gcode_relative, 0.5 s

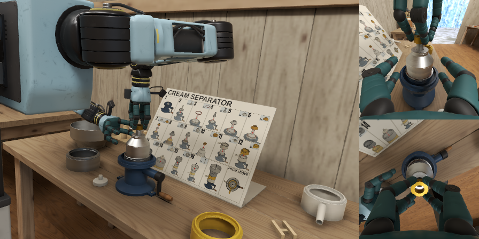R 387 0 233, 0 0 -100, -50 -87 0, 10, tips 19 -12 130, 19 14 130, -19 15 130, -19 -14 130. L 390 61 181, 0 -99 -17, -100 0 1, 84, tips 19 50 131, 19 -50 132, -19 -50 132, -19 51 132. Base. Camera -249 -660 473, 77 59 -22, 62 -78 9

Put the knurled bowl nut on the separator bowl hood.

T1 G91 G1 X0.0 Y0.0 Z0.0 A0.0 B0.0 C0.0 S0.0
T2 G91 G1 X0.2 Y-44.0 Z-12.2 A0.0 B0.0 C0.0 S83.6
